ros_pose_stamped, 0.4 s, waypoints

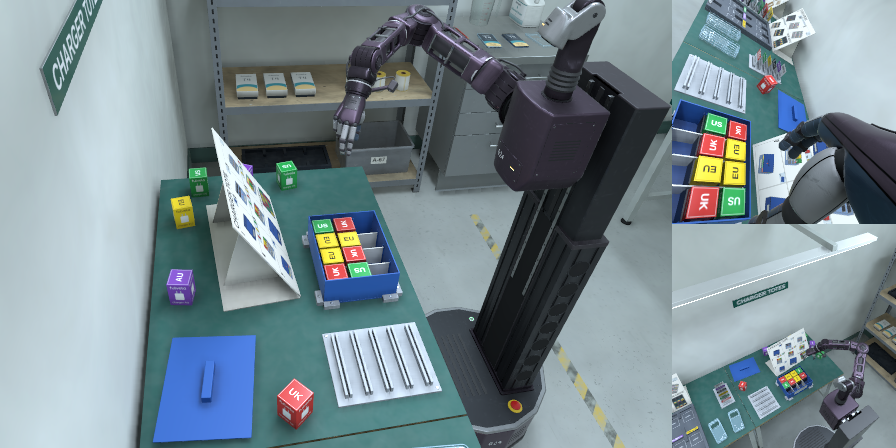R 485 -116 315, 3 3 -100, 52 85 4, 66, tips 13 0 105, 20 78 105, 5 79 106, -8 34 55, -18 32 50. Base. Camera 780 958 998, -19 -74 -65, -98 20 6
pose: {position: {x: 0.4847, y: -0.1164, z: 0.3151}, orientation: {x: 0.270, y: 0.963, z: 0.019, w: 0.009}}
gripper: {position: 0.0659}
thumb: {thumb_x: 0.0128, thumb_y: 0.0001, thumb_z: 0.1047}
index: {index_x: 0.0201, index_y: 0.0784, index_z: 0.1054}
middle: {middle_x: 0.0050, middle_y: 0.0790, middle_z: 0.1056}
ring: {ring_x: -0.0082, ring_y: 0.0342, ring_z: 0.0550}
little: {little_x: -0.0180, little_y: 0.0325, little_z: 0.0501}
base: {forward: 0.0000, left: 0.0000, turn_left: 0.000}

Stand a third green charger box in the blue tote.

pose: {position: {x: 0.4878, y: -0.1168, z: 0.3136}, orientation: {x: 0.270, y: 0.963, z: 0.018, w: 0.007}}
gripper: {position: 0.0654}
thumb: {thumb_x: 0.0129, thumb_y: 0.0004, thumb_z: 0.1047}
index: {index_x: 0.0201, index_y: 0.0785, index_z: 0.1054}
middle: {middle_x: 0.0050, middle_y: 0.0791, middle_z: 0.1056}
ring: {ring_x: -0.0082, ring_y: 0.0343, ring_z: 0.0552}
little: {little_x: -0.0178, little_y: 0.0324, little_z: 0.0502}
base: {forward: 0.0636, left: -0.0164, turn_left: 0.002}
